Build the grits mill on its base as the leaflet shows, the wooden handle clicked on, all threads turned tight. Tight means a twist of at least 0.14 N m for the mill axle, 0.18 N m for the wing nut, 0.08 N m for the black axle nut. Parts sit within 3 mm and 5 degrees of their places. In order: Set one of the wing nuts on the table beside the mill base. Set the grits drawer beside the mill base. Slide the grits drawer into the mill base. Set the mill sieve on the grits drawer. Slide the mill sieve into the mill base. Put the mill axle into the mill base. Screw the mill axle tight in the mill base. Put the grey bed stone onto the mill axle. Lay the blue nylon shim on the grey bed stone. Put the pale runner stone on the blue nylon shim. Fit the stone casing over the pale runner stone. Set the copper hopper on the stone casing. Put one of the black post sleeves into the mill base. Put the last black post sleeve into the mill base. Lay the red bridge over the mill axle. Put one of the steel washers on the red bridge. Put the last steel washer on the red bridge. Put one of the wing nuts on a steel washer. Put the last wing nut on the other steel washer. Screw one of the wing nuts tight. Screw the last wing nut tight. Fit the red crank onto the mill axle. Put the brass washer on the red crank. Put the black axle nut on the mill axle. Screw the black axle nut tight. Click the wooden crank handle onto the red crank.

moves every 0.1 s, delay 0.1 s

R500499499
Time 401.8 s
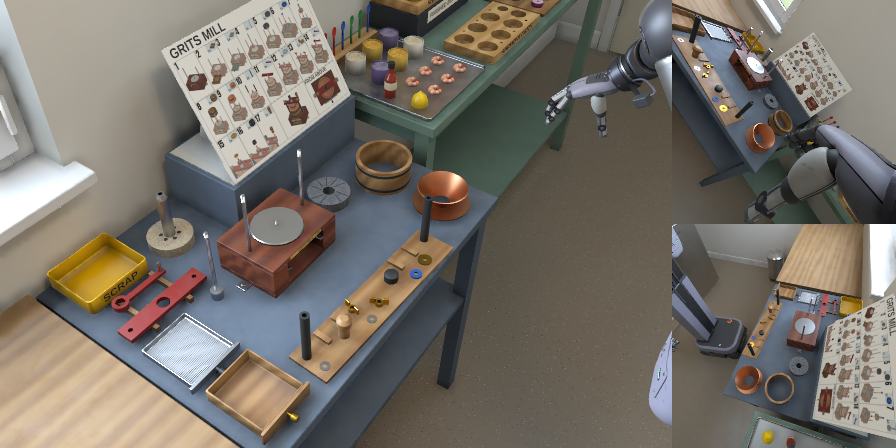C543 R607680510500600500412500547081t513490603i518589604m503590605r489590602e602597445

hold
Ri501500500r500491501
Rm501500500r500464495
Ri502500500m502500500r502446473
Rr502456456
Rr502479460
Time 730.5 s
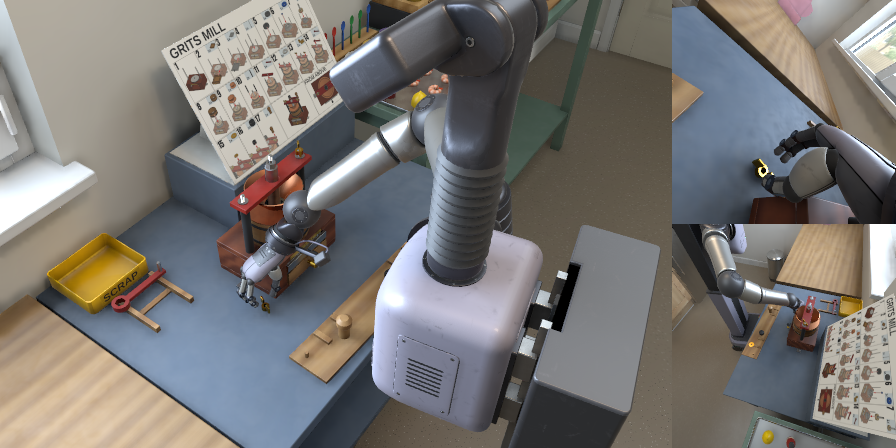C543 R460748465499600500412499452026t513520604i520559605m505559605r492534555e539660485

hold
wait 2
R500506499
R501513499
R501518499
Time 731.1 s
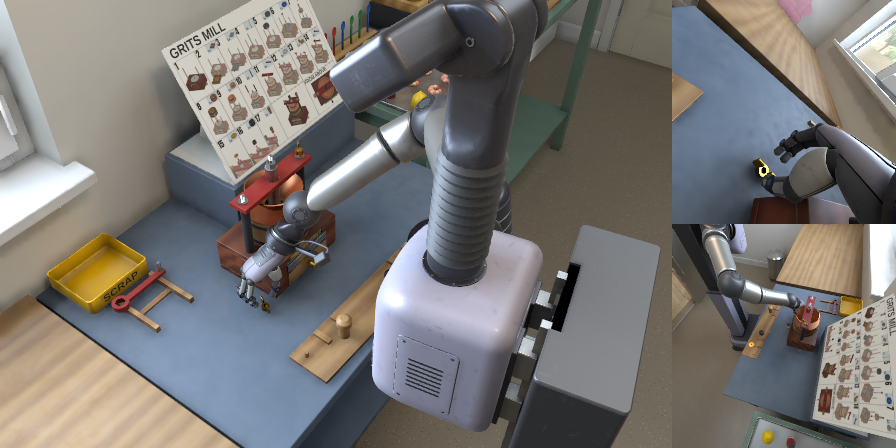C543 R460748465499600500412499452026t513520604i520559605m505559605r492534555e539660485

R501518499
R500513499
R500507499
hold
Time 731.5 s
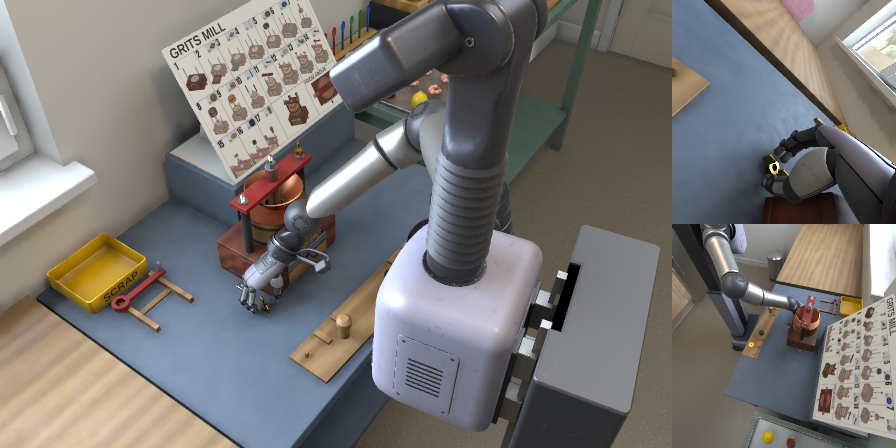C543 R461754465500600500412499452026t513520604i520559605m505559605r492534555e537663484

Rt500504500i500496500m500496500
Rt500505500i500495500m500495500
Ri500495500m500495500
Rt500505500i500494500m500495500
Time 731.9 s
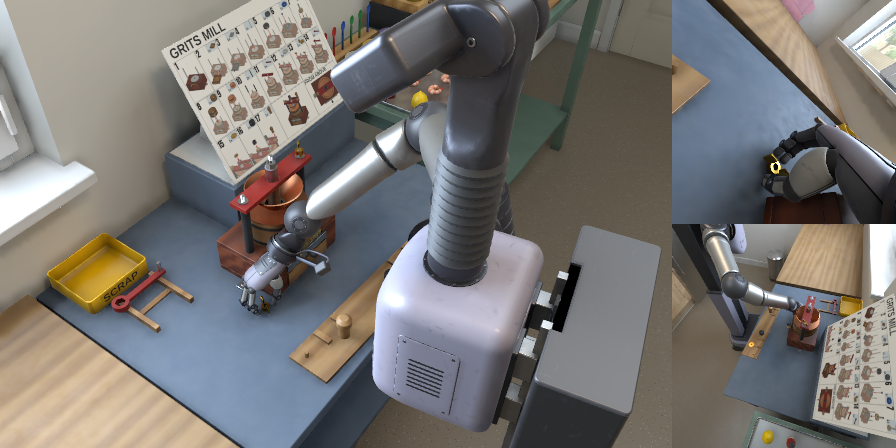C543 R461754465499600500412499452023t513520605i520556605m505556605r492534555e536663484

Rt499506500i500495500m500495500
Ri500494500m500495500
Rt500506500i500494500m500495500
Rt500507500i500494500m500495500
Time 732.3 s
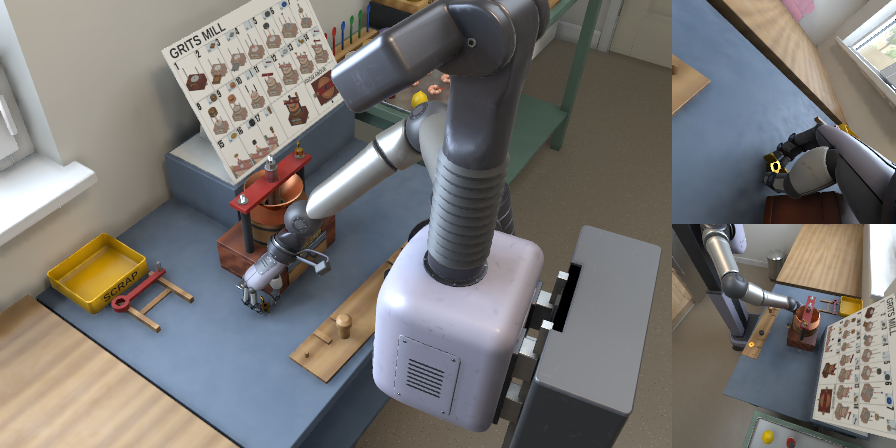C543 R461754465500600500412500452014t513523605i520550606m505550605r492534555e536663484

Rt500503499i500496500m500495500
Rt500506498i499497499m500499499
Rt501511497i499496498m500497498r500500499
Rt501516495i498495497m500496497r500500497
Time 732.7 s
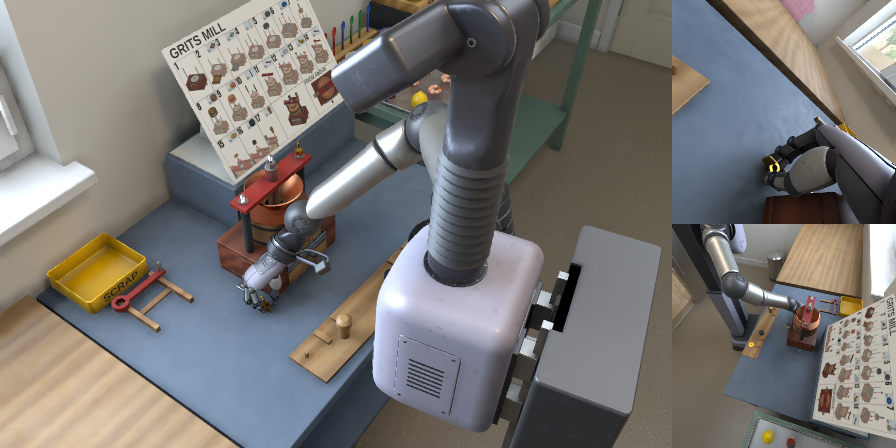C543 R460754465499600500412499452010t513524605i520546606m505547606r492534555e536663484

R500501499i499494497
R500496499m499495497
R500490499i499494498m499494497r500500498
R500485499r500500498
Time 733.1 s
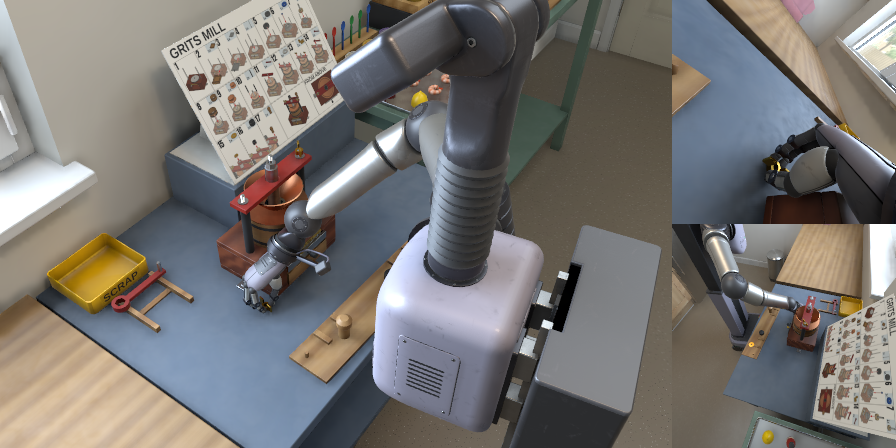C543 R461754465500600500412500452008t512526605i521546605m505547605r492534552e536663484

R500483499
R500487498r500500498
hold
hold
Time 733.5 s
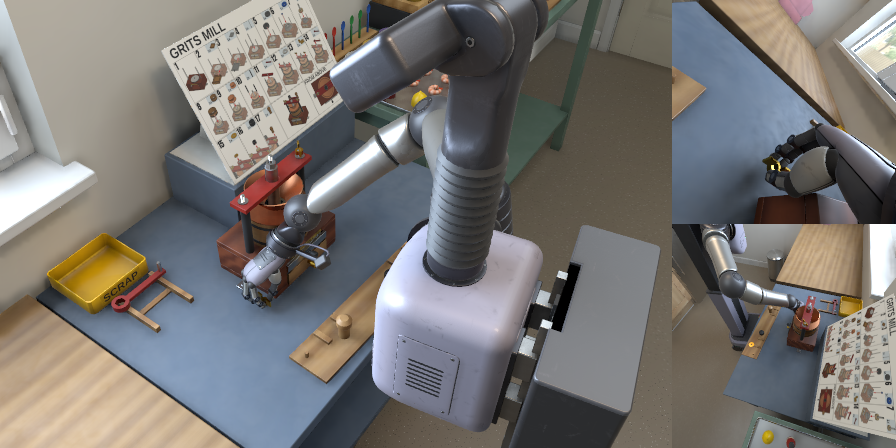C543 R460750465499600500412499452008t512527604i521546605m505547605r492534550e538660485

Rt503513496r500501498
hold
hold
R500490499
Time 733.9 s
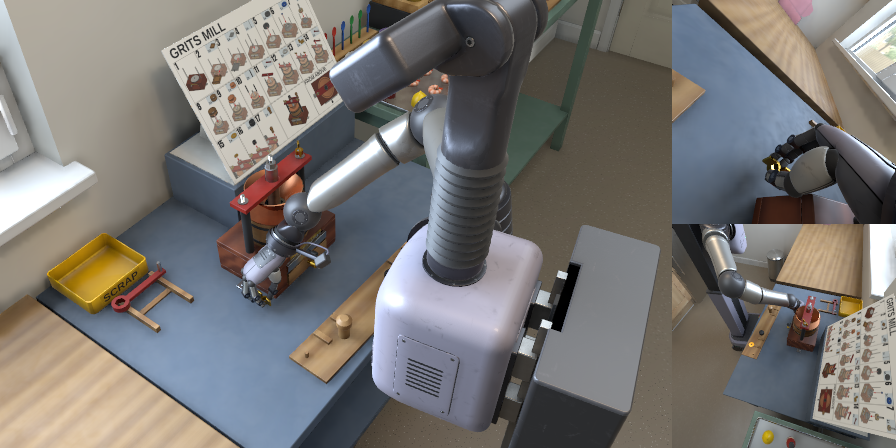C543 R461749465500600500412499452008t512527604i521546606m505547605r492535548e538660485

R499480500i498493497r499501499
R498465500500501500500
R496452500
R495438500500502500500t502511498i498494498m500495498e522481501
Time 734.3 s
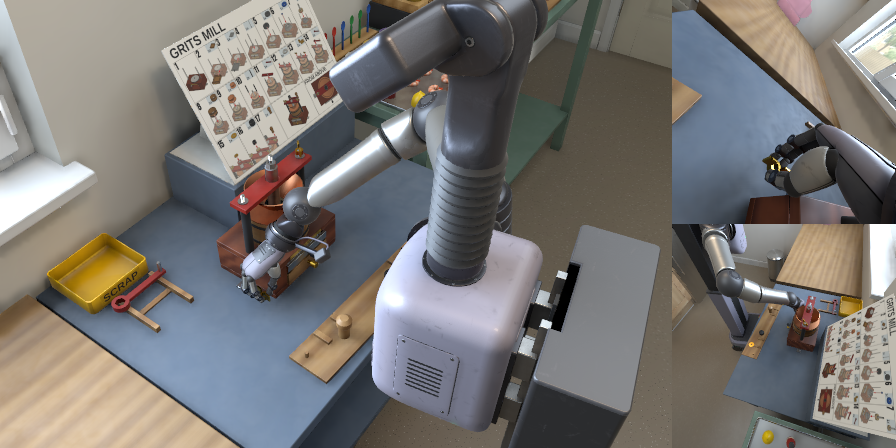C543 R460744465499600500412499452008t513527604i521546605m505547605r491536547e540658485

R493427501501502501500t502509498e524482500
R492420502501503501500
R492419504m500496498
R490425513500503501500t501511497m500495498
